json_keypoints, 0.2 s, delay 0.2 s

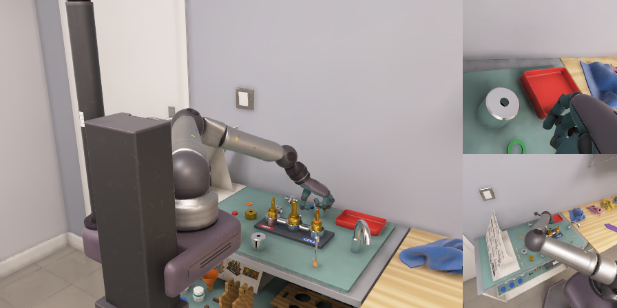R 659 -55 62, -1 -1 -100, 58 -81 0, 26, tips 17 18 106, 16 75 107, 6 43 74, -10 40 66, -21 39 60. Base. Camera -608 -609 724, 77 56 -32, 58 -81 -1
{"arm": {"points": [660.0, -54.2, 182.3, 646.0, -36.3, 62.3, 672.6, -73.4, 62.3], "thumb": [16.5, 18.4, 106.4], "index": [16.3, 75.1, 107.3], "middle": [6.2, 43.2, 73.7], "ring": [-9.7, 40.4, 65.8], "little": [-21.4, 38.9, 59.6]}, "base": [0.0, 0.0, 0.000]}

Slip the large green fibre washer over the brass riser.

{"arm": {"points": [664.3, -52.0, 157.5, 651.1, -33.8, 37.5, 677.1, -70.9, 37.6], "thumb": [15.7, 18.7, 106.5], "index": [15.8, 75.0, 107.2], "middle": [6.2, 43.2, 73.8], "ring": [-9.7, 40.4, 65.0], "little": [-21.6, 38.9, 59.3]}}
